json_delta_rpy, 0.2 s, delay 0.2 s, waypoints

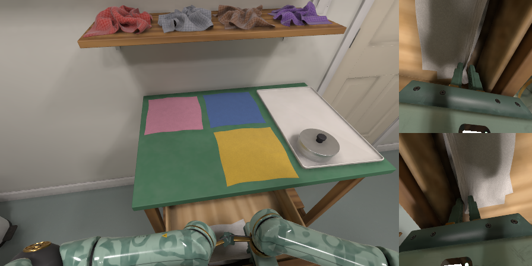R 262 -186 721, -1 0 -100, 100 0 -1, 14. L 261 -20 719, 0 -1 -100, -100 -1 0, 14. Base. Head -8 45. Camera 148 -12 1373, 70 -10 -71, -14 -99 0

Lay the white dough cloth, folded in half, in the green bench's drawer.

{"right": {"position": {"x": 1.6, "y": 0.8, "z": 38.9}, "rotation": {"roll": 0.2, "pitch": -0.5, "yaw": -0.3}}, "left": {"position": {"x": 4.0, "y": -0.3, "z": 38.9}, "rotation": {"roll": -0.1, "pitch": 0.0, "yaw": -0.3}}, "base": {"forward": 0.1, "left": 0.0, "turn_left": 0.0}}
